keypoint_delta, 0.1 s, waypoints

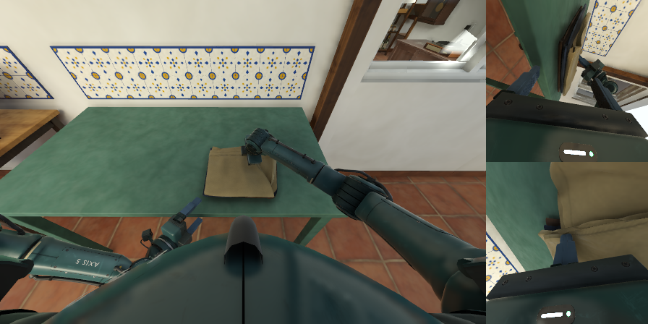R 29 525 509, -10 86 50, 14 51 -85, 0. L -153 526 247, 46 23 86, 12 -97 20, 99. Base. Head 0 48. Camera 1382, 0 74 67, 100 0 0

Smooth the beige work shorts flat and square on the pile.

R500501501500500499500500499 L500500500 B500501500 E500499
